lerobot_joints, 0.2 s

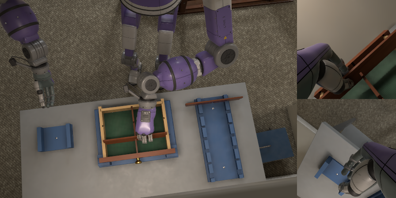R joints 34 75 -56 110 28 -31 -138, 468 -334 111, 94 27 -20, -17 -15 -97, 16, tips 15 31 125, 22 62 125, 4 62 125, -12 63 122. L joints 45 26 -60 103 -16 -74 68, 527 72 115, 39 9 -92, -92 -6 -39, 0, tips 16 -40 124, 21 -56 127, 4 -53 125, -13 -51 121. Torso joints 516. Base. Camera 622 112 1193, -22 -4 -98, -16 99 0
{"right_j1.pos": 33.8, "right_j2.pos": 74.5, "right_j3.pos": -55.8, "right_j4.pos": 110.1, "right_j5.pos": 27.9, "right_j6.pos": -30.8, "right_j7.pos": -137.8, "right_grip.pos": 17, "right_thumb_x.pos": 14.7, "right_thumb_y.pos": 31.3, "right_thumb_z.pos": 124.7, "right_index_x.pos": 21.5, "right_index_y.pos": 62.5, "right_index_z.pos": 125.1, "right_middle_x.pos": 3.7, "right_middle_y.pos": 62.2, "right_middle_z.pos": 125.1, "right_ring_x.pos": -12.1, "right_ring_y.pos": 62.6, "right_ring_z.pos": 121.5, "left_j1.pos": 45.5, "left_j2.pos": 25.6, "left_j3.pos": -60.4, "left_j4.pos": 102.8, "left_j5.pos": -15.7, "left_j6.pos": -73.8, "left_j7.pos": 68.1, "left_grip.pos": 0, "left_thumb_x.pos": 16.4, "left_thumb_y.pos": -39.9, "left_thumb_z.pos": 123.6, "left_index_x.pos": 21.3, "left_index_y.pos": -56.4, "left_index_z.pos": 127.0, "left_middle_x.pos": 4.3, "left_middle_y.pos": -53.4, "left_middle_z.pos": 125.2, "left_ring_x.pos": -13.4, "left_ring_y.pos": -50.7, "left_ring_z.pos": 121.2, "t1.pos": 515.6, "forward.pos": 0.0, "left.pos": 0.0, "turn_left.pos": 0.0}

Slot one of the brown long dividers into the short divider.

{"right_j1.pos": 33.8, "right_j2.pos": 74.5, "right_j3.pos": -55.8, "right_j4.pos": 110.2, "right_j5.pos": 27.9, "right_j6.pos": -30.8, "right_j7.pos": -137.8, "right_grip.pos": 17, "right_thumb_x.pos": 14.6, "right_thumb_y.pos": 31.4, "right_thumb_z.pos": 124.7, "right_index_x.pos": 21.5, "right_index_y.pos": 62.6, "right_index_z.pos": 125.1, "right_middle_x.pos": 3.7, "right_middle_y.pos": 62.2, "right_middle_z.pos": 125.0, "right_ring_x.pos": -12.1, "right_ring_y.pos": 62.7, "right_ring_z.pos": 121.6, "left_j1.pos": 45.3, "left_j2.pos": 25.4, "left_j3.pos": -60.3, "left_j4.pos": 102.1, "left_j5.pos": -15.4, "left_j6.pos": -73.3, "left_j7.pos": 68.1, "left_grip.pos": 0, "left_thumb_x.pos": 15.4, "left_thumb_y.pos": -60.8, "left_thumb_z.pos": 114.3, "left_index_x.pos": 21.1, "left_index_y.pos": -45.6, "left_index_z.pos": 123.5, "left_middle_x.pos": 4.8, "left_middle_y.pos": -48.0, "left_middle_z.pos": 122.4, "left_ring_x.pos": -12.5, "left_ring_y.pos": -48.4, "left_ring_z.pos": 120.2, "t1.pos": 515.6, "forward.pos": 0.0, "left.pos": -0.2, "turn_left.pos": 0.0}
